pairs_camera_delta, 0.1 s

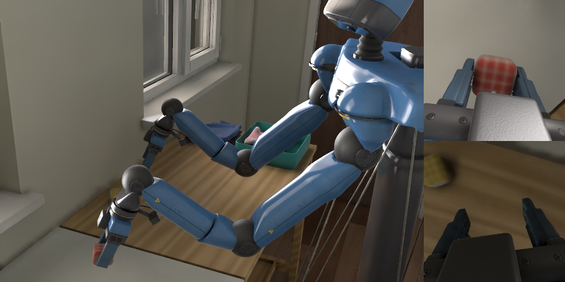R -234 73 1797, -44 82 35, -6 -42 91, 77. L -275 287 1266, -43 86 26, -23 -39 89, 56. Base. Camera 875, 4 -92 -39

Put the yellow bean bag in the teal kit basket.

R: position x=+1 y=-1 z=+1 rotation rx=-0.1 ry=+0.0 rz=+0.1 | L: position x=+1 y=-1 z=+1 rotation rx=-0.1 ry=+0.0 rz=+0.1 grip=-3 | base forward=+3 left=+14 turn_left=+4.5
